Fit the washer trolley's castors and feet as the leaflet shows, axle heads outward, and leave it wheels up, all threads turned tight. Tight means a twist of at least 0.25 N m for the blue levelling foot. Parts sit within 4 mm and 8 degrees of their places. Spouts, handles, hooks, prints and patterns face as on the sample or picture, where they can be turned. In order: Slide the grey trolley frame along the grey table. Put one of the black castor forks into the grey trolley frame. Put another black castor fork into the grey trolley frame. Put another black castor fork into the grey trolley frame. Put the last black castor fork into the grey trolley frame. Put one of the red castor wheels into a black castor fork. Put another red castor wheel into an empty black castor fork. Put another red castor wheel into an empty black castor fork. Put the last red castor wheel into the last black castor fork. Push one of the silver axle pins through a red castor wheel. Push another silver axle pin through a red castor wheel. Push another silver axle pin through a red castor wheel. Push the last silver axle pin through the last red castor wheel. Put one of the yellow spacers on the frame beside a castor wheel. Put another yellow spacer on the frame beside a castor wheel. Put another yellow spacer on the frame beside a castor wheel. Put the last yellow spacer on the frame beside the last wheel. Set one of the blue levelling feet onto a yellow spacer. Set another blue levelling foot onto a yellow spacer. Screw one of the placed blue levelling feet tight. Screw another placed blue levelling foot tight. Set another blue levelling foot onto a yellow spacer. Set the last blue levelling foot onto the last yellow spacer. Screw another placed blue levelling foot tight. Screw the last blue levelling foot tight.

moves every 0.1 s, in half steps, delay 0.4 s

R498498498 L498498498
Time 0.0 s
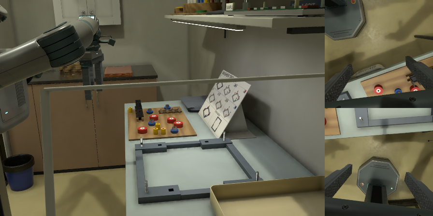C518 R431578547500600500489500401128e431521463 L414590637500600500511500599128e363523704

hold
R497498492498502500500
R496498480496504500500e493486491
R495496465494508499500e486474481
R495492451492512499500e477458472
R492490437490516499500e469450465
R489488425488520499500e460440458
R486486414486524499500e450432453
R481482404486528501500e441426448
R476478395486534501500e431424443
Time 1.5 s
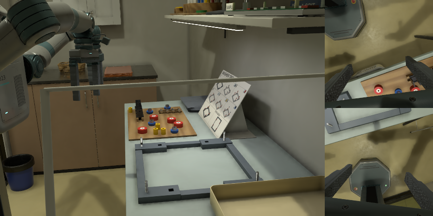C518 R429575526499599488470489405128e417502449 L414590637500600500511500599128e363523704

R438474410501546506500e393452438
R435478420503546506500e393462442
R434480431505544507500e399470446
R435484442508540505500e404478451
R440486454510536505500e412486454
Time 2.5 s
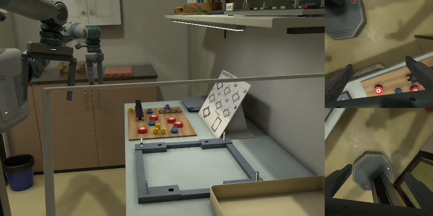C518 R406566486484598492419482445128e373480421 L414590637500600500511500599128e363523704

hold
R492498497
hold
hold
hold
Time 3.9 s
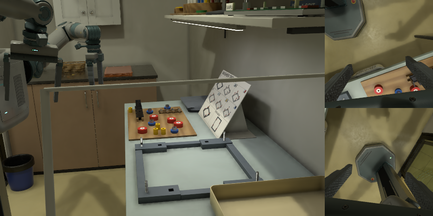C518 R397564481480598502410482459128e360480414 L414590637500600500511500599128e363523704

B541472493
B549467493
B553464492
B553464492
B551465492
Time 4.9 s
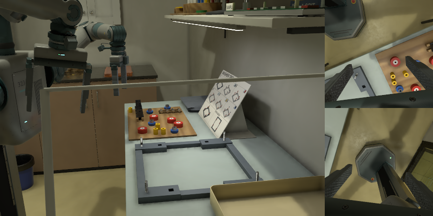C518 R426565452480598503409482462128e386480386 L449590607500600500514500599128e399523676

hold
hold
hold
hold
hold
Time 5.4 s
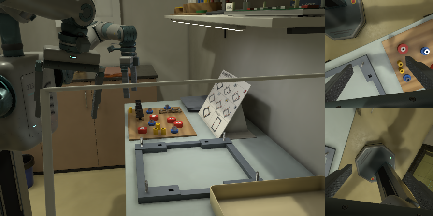C518 R436564439480598504409482464128e395480374 L461590594500600500516500599128e413524665

hold
hold
L494498501
hold
hold
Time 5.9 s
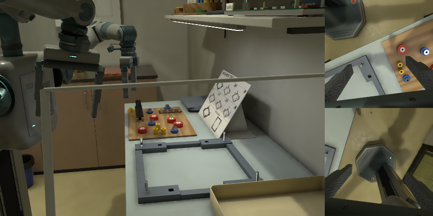C518 R436564440480598504409482464128e396480375 L462590595500600500516500599128e413523665

hold
hold
hold
L498498500500498500500
L500498502498494500500
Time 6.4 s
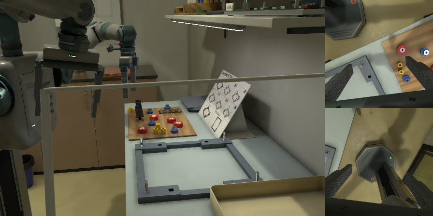C518 R436564441480598503409482464128e396480375 L461590595500600500516500599128e413524665

L502498504498490500500
L504500504498488498500e494504503
L505500507498484498500
L507500507496480498500e490504503
L509500509494476497500e487510505
L513502511494472497500e487514507
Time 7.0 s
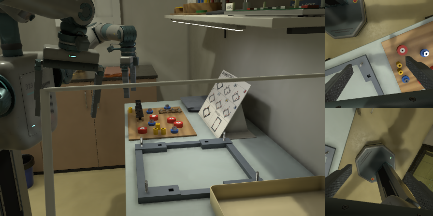C518 R436564440480598503409482464128e396480375 L461590595500600499512501599128e413525665

L515502513494468499500e487516509
L515504513492466499500e487520507
L517504514492464499500e487522509
L519504514492462499500e489524509
L521506516490458499500e487528509
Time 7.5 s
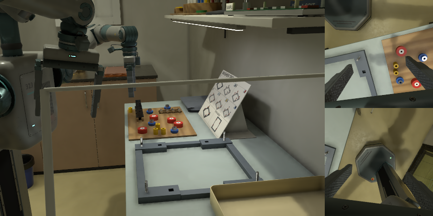C518 R436564440480598504409482464128e396480375 L464591597502600496495504600128e410527666

L521508516490456501500e489530509
L523510516490454501500e491530507
L525512514490454503500e495530508
L527514513488454503500e499538506
L529514511488452503500e501540506
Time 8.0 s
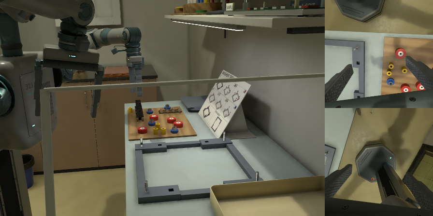C518 R436564440480598504409482464128e395480375 L469592601504599489467511594128e407532668

L531516511488452503500e506542505
L531516509487452505500e510540503
L533518507487452507500e514544503
L534518505487452507500e516542502
L536518503489452507500e520540500
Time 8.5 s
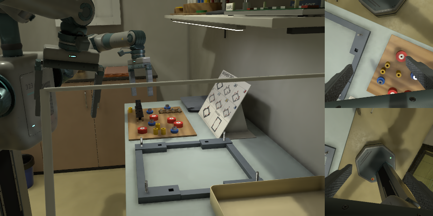C518 R436564441480598504409482464128e395480375 L475595604507598482436518575128e406539670

L536518501489454507500e522534500
L538518500491454509500e526532496
L538516498491454509500e529526495
L538516498491456509500e531524495
L538516498491456509500e531524493
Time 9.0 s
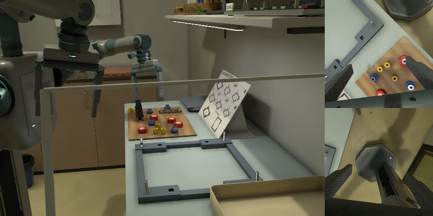C518 R436564441480598503409482464128e396480375 L483599606509597476413520545128e408548671

L538514498493458509500e533524493
Re504500500 L538512498495460510500e533516491
L537510495495462510500e533512491
L541508496497460508500e535508491
Re504500500 L543508496497458510500e537502489
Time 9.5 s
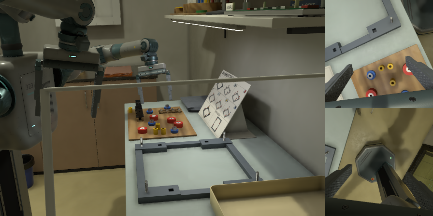C518 R436564441480598503409482464128e395480375 L491603606511595472402515515128e413554670

L540508498497460510500e537500489
Re504502500 L534504499499466508500e529496491
L532502501499468506500e529498491
Re502504500 L528500501502470504500e525494490
L526500500502472504500e525494488
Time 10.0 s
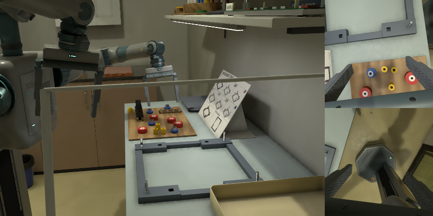C518 R436564441480598503409482464128e396480375 L500606606512595472402507483128e420556668

L524498502502476504500e523492490
L524496504502478504500e519492492
Re504500500 L520496504500480502500e519490494
L518496502502480502500e513490493
L514496503502482502500e511490495
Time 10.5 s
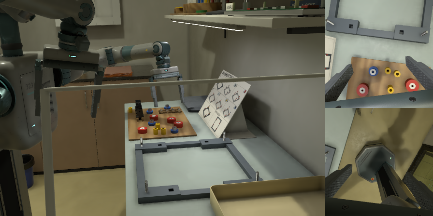C518 R436564441480598503409482464128e396480375 L507607606513596475408502460128e426555666

L512496503502486502500
L510496503502490502500
L506496501500492500500
L504496500
hold
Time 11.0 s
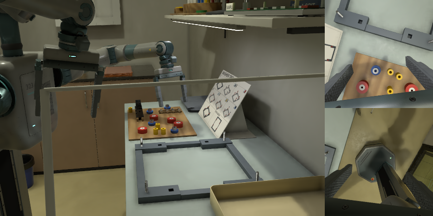C518 R436564441480598503409482464128e396481375 L512607607515596478415500447128e429553665

hold
hold
hold
hold
L496496498
L494496495
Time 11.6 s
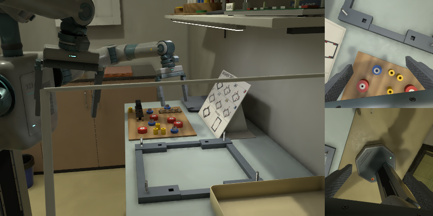C518 R436564441480598503409482464128e396481375 L513607608515596478418500443128e430553664

hold
L496496498
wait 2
L498494498502500500460
L498478496502496500460
L501464490502492502460
L505476472503472506460
L510506453505452513465
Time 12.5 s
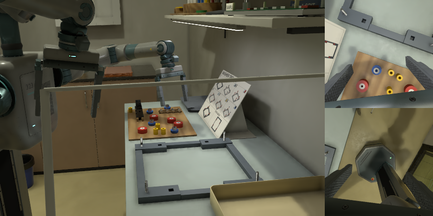C518 R436564441480598503409482464128e396481375 L513607607515596478418500443128e430553665

L514534435508432517500e572486463
L517548425508424519500
L517550423510418519500
L515552423508418519500
L513562423510418517500
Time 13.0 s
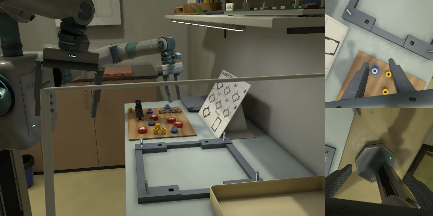C518 R436564441480598503409482464128e396481375 L514603605515597481424499435048e435551662

L513572425508422517500
L510590439507436513500
L506598456505454509500
L502590476504474504500
L499568490
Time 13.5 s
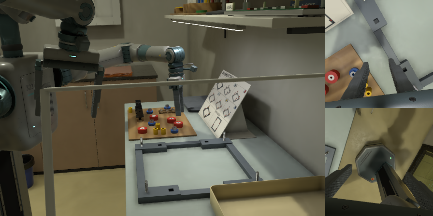C518 R436564440480598503409482464128e395481375 L518614589507600494472497404048e454550651

L498536496
L498514500
L498500500498500500500
L498498500
hold
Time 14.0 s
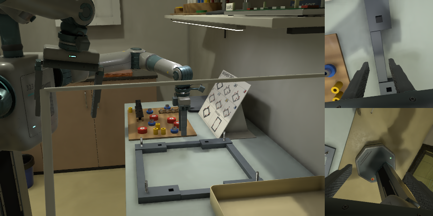C518 R436564440480598503409482464128e395481375 L520633579499600501510501401048e465556642

L498500500
L498512498
L498528498
L496546498e507514493
L498554500
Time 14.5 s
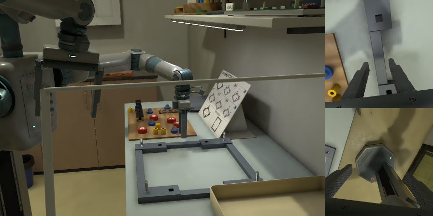C518 R436564440480598504409482464128e395481375 L520636579499600500511500401048e465557642

L498550500500500498500
L498542500
L498522498
hold
L498500500
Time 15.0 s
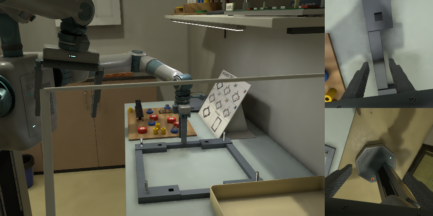C518 R436564440480598503409482464128e395481375 L520643578499600500511500401048e465559641

hold
L498498500500500500460
L498498500500500500460
L498498500500500500467
L498498500
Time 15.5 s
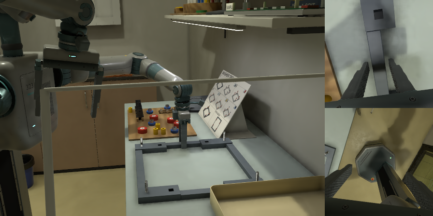C518 R436564440480598503409482464128e395481375 L520649578500600500511500401048e466562641

L490498499500498500500
L474498498500494500500
L458498496500490500500
L442496495500488500500
L436494496500486502500
L438492502500486502500
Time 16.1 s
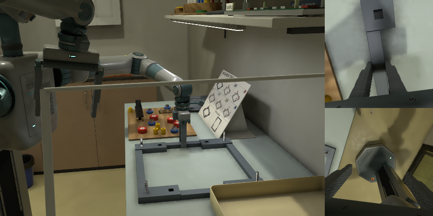C518 R436564440480598504409482464128e395481375 L520649578500600500511500401030e466562641

L450492515
L465492531500494504500
L478490544
L487490551
L490490543
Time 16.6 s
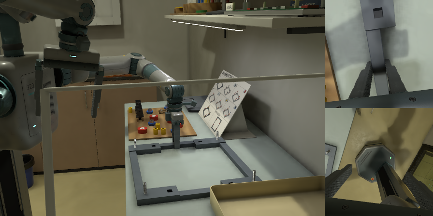C518 R436564441480598503409482464128e395481375 L512650578501600500517500401030e461562645

L495490528
hold
hold
L500490504
hold
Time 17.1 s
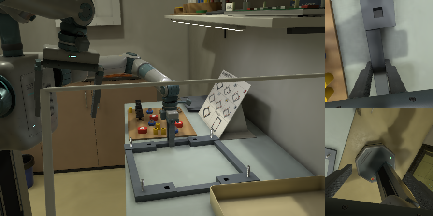C518 R436564440480598504409482464128e395481374 L507650583500600500520500402030e455562650

hold
L500490504500500500518
hold
hold
hold
L498488498e507490495
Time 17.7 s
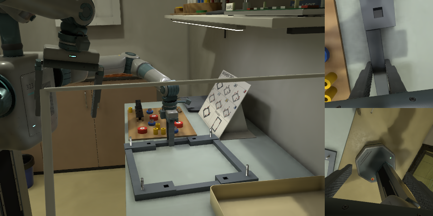C518 R436564440480598503409482463128e395481375 L506650586500600500520500402030e455562650

L498466498
L496430502
L493398507
L483380529
L468380559
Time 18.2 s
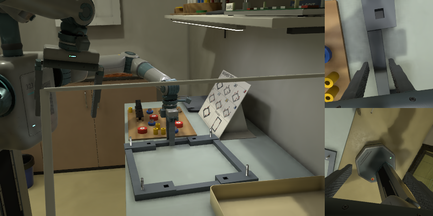C518 R436564441480598503409482463128e396480375 L506648586500600500520500402048e454562651

L453404594500502500497
L440440621
L433472636502504500500
L428490642
L428496642502504502500
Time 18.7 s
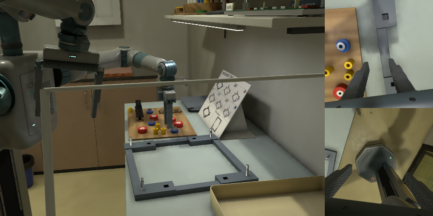C518 R436564440480598504409482463128e396480375 L503626592500600500520500402048e449555655

L428498642
L428498642500504500500e371516530
Re500504502 L428498642e375522522
L428498642502504500500e384524513
L430496642502504500500
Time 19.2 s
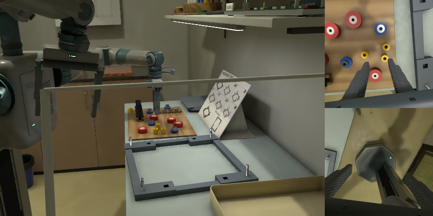C518 R436564441480598504409482464128e396480374 L489621622500600500517500402045e421555668

L431500638
L436500629502504500500
L446508603
L463522569e466508497
L481526534
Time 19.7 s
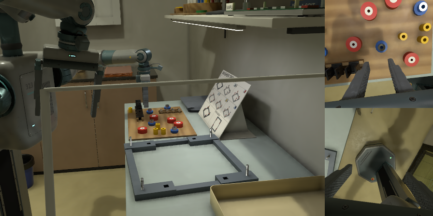C518 R436564441480598504409483464128e396480375 L475621650500600499515499401045e393559672

L493518511
hold
hold
hold
L496514498500500500500
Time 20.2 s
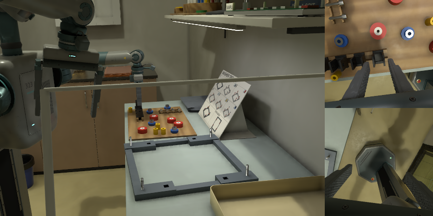C518 R436564441480598503409483464128e396480375 L464625671500600500513500401045e380560672

L496532498
L496552498
L498556498
L498554498
L498544500e504506500
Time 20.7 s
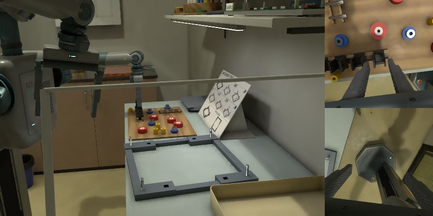C518 R436564441480598503409482464128e396480375 L464627671500600500513500401045e379561672

L498526500
L498510500500500500460
L498498498500500500460
L498496498500500500460
hold
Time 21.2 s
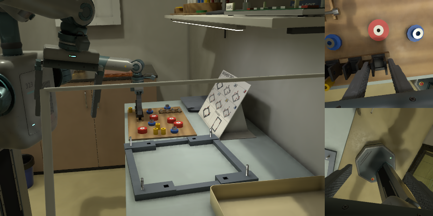C518 R436564441480598503409482464128e396480375 L464639671500600500513500401045e380560672

L498494498
L498474498
L498448496
L503412488
L513390471e516498502
L530402433
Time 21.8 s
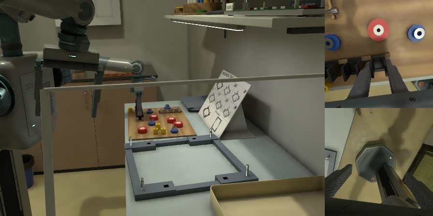C518 R436564441480598503409482464128e396481375 L464639671499600500513500401033e380561672

L550432394500500500500
L563468365
L570486354
L568496350500498500500
L568498350
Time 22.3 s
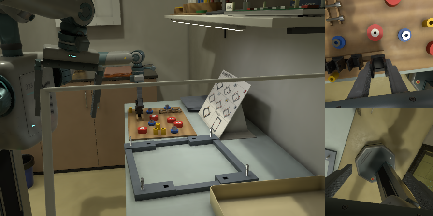C518 R436564441480598503409482464128e396481375 L466622666500600500513500401033e382560672

L568498352498498500500
L568498352498498500500
L570496352e639482455
L568498352e644480445
L570496352498498498500e643480435
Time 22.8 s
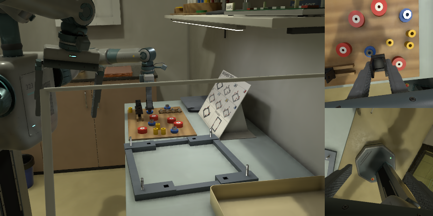C518 R436564441480598503409482464128e396481375 L482619636500600501514501401033e405556671

L568498352e640480425
L568496352498498498500
L570496352
L570498352500498500500
L570498352
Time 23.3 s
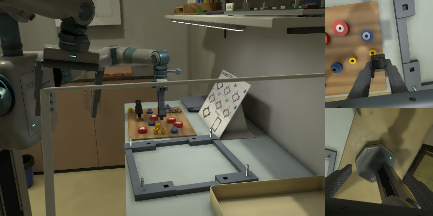C518 R436564441480598503409482464128e396480375 L498619605499600500515501401033e436553662

L568498352500498498500
L568498352498498498500e602494375
L568498354498498498500e593494370
L570496354498498498500e585492361
L570498354
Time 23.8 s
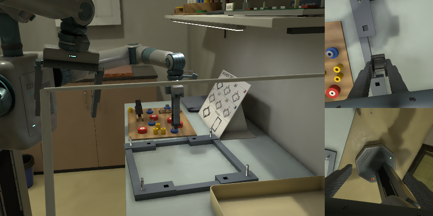C518 R436564440480598503409482464128e395480375 L512619576499600500517500401033e465550641

L570496352500498498500
L570498354
L570496354
L570498354498498496500
L570502358
